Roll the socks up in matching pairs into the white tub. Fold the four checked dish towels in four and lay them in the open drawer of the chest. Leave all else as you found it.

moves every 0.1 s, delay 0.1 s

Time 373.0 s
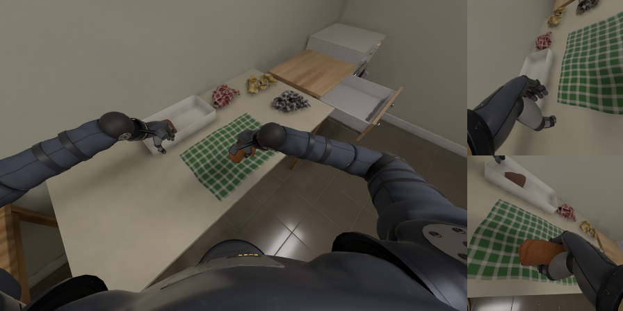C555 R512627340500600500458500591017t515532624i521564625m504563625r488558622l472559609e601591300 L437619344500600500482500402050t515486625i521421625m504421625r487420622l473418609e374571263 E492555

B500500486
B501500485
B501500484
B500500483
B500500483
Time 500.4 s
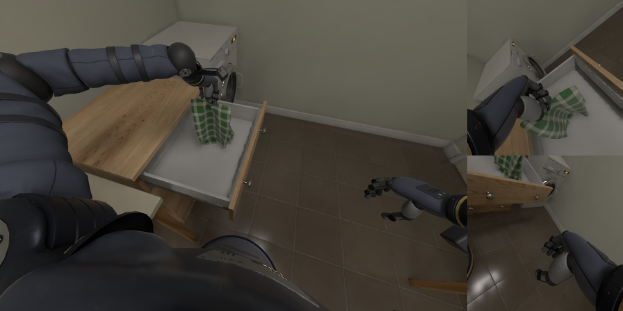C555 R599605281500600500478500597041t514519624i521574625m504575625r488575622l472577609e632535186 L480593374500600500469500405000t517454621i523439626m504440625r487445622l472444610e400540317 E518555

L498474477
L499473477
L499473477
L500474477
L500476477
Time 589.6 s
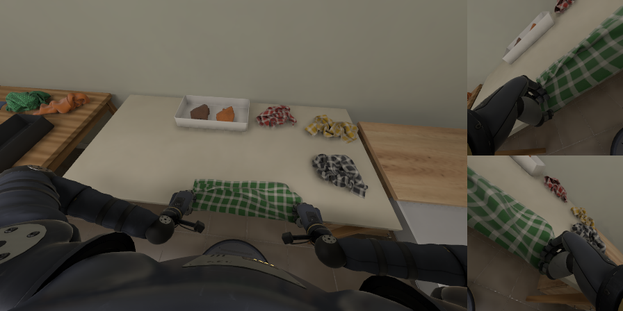C555 R564663287502599512510488599013t516534623i521562625m504562625r487562622l472564610e633583243 L458663298501599512490512401024t515472624i521434625m504432625r487434622l472432609e384584284 E508555

R500502497501500500500t499489501i500507500r500505500 L500501497501500500500t500506500i500495500r500494500l500495500
R500502496t500492500i500511500m500511500r500507500l500508500 L500501497t500504500m500499500r500496500l500496500
R500502496t500497500m500508500 L500501497501501500500t500506500i500495500m500497500r500495500l500494500
R500502497t500497500i500510500m500510500r500506500l500506500 L500502497t500504500
R500502497501500500500t500495500i500510500m500509500r500507500l500507500 L499502497501500500500t500505500i500494500m500495500r500495500l500495500
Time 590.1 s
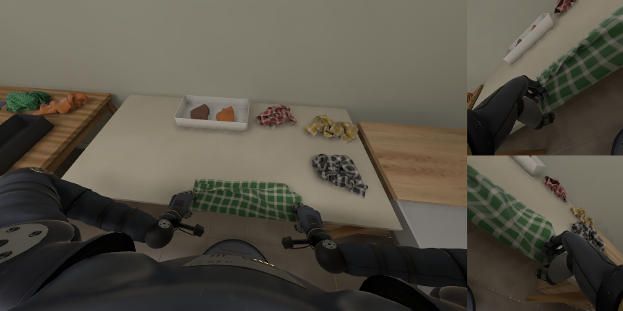C555 R564664285502599513510487599041t515521624i521576625m504577625r487572622l472574610e633584242 L458664297501599514489514402039t515480624i521427625m504426625r487426622l472424609e384585283 E508555

R500502496503500500500 L500502496502500500500i500496500m501495500
R499502496504500499500t500495500i500508500m500504501r500506500l500506500 L500502495504500500500t500505500i500495500m501493500r500495500l500495500
R499502496504500499500i500504500m500499501 L499502495505500500500
R499503495505500500500t500495500i500505500m500500501r500505500l500504500 L499503495505500499500t500505500i500495500m500494501r500495500l500495500
R500503495505500500500i500499500m500498500 L499503496505500499500t500504500
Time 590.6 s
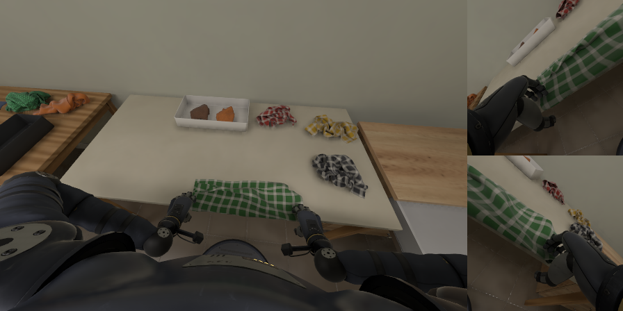C555 R563665283502598519510481598055t515515624i521586625m504584625r487580622l472582610e632586241 L458665295501598520489520403051t515485624i521421625m505418625r487420622l472418609e384587282 E508555

R500503495505500499500t500495500m500501500r500504500l500504500 L500503496505500499500t500505500i500496500m499497500r500495500l500496500
R500504497506500499500 L500503497506500499500
R500504498507500499500 L500504498507500499500
R500505498509500499500 L499505498510500499500e503514490
R500506498512501499500e493513500 L500505498512500499500e504516489
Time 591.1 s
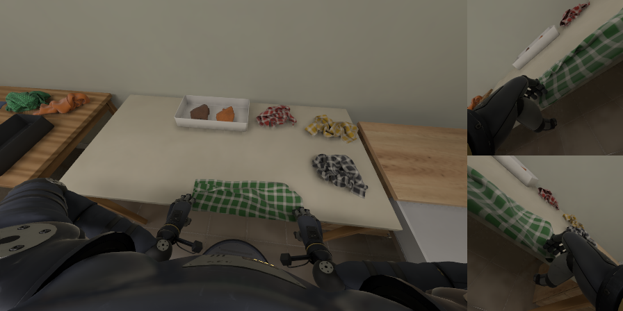C555 R563666281504595531510469594061t515509624i521585625m504585625r487584622l472587610e631589238 L458666293503595532490532406061t515491624i521416625m504414625r487415622l472413609e386591280 E508555

R500507498513500499500m500499500 L500506498513500499500e506516490
R500507498513500499500i500499501 L500506499513500499500m500501501e506516488
R500507498513500499500 L500506498513500498500m500502500e505516486
R500507498513500498500i500498501 L500506498513500498500m500502500e506516487
R500507499513500498500 L500506499513500499500e506515487
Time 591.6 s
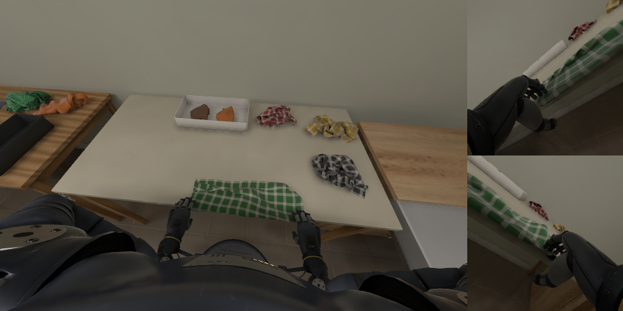C555 R563668281506584554509446584062t515509624i521586626m504586625r487585622l472587610e626597238 L458668293506584554491554416061t515491624i521415625m504414625r487415622l472413609e388600274 E508555

R500506499513500499500t500503500i500496500m500496500r500498500l500497500 L500505499513500499500t500499500m500501500r500504500l500503500e506514484
R500504498513500499500i500498500 L500504499513500498500t501490500i500505500m500502500r500505500l500505500e505513483
R500503498512500498500t500504500i500492500m500495500r500495500l500497499 L499503499513500498500t500495500m500505500l500504500e505513483
R500503499513500498500t500504500i500497500m500495500l500497499 L500502498513500499500t500496500i500505500r500503500l500503500e505513483
R499502499512500499500i500497500e489512494 L500501498512500499500i500504500m500505500
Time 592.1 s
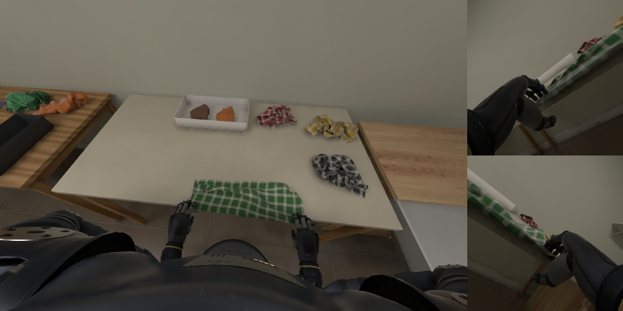C555 R563670281508568573507427568055t515512625i521582626m504582626r487581622l473583609e620604237 L458670293508568573493573432052t515485624i521419625m504417625r487420622l472418609e391607265 E508555

Rt500501500i500500499m500499500r500496500l500496500 L500501499507500499500t500494500i500503500m500501500r500504500l500503500e504506491
Rt501511499i500494499m500497499r500496500l500496500 Lt500501500i500501500m500501500r500501500l501500500
Rt501500500i500499500m500499500r500499500l500499500 Lt500501500m500502500r500501500l500501500
Rt501510499i500494500m500496500r500497500l500497500 Lr500499500l500499500
Rt500496500i500499500m500499500r500502500l500502500
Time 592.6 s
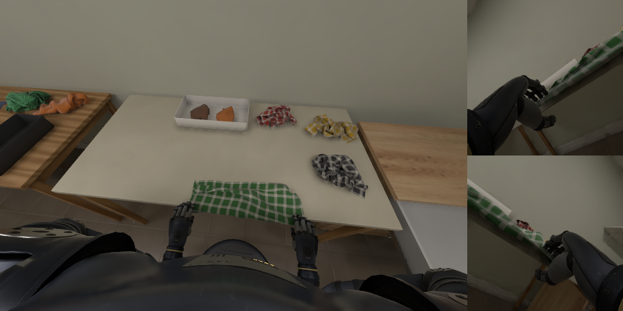C555 R563670281508562578506421562046t516519624i521580625m504579625r487577622l473579609e618608235 L458670293508561579493579439049t515484624i521421625m504420625r487422622l472420609e393610261 E508555

Rt499499500r501500500l499500500 Lt500499500i500501500r500501500
R501500500i500497500m500498500r500501500l500501500 L500499500t500496500i500502500r500505500l500505500
R501499500i500498500m500498500r500499500l500498500 Lt501488498i500506499m500504499e497499496
R500498500t500501500i500499500m500499500r500496500l500496500 L500498501t500498500i500501500m500501500
R500498500501500500500t501511498i500495499m500497499 L500498500t501487498i500508499m500505499r500503500l500503500
